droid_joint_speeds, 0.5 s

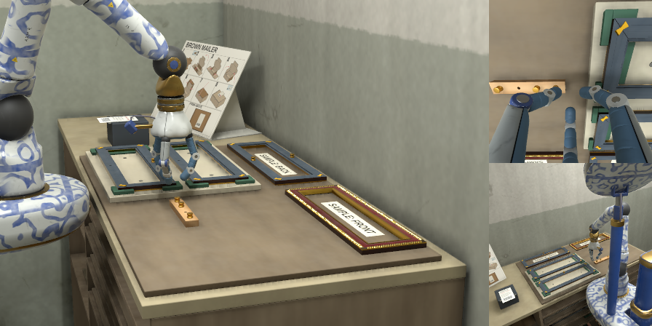R joints 57 17 48 124 -18 45 -57, 404 -90 79, 0 0 -100, 51 86 0, 33, tips 0 -24 147, 21 12 147, -21 12 147. Torso joints 518. Base. Camera 37 -1817 554, 29 93 -25, 95 -30 0

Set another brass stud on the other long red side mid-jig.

[0.00, 0.00, 0.00, 0.00, 0.00, 0.00, 0.00, 0.77, 0.000, 0.000, 0.000, 0.000, 0.000, 0.000, 0.000, 0.000, 0.000, 0.000, 0.001, -0.063, -0.008]
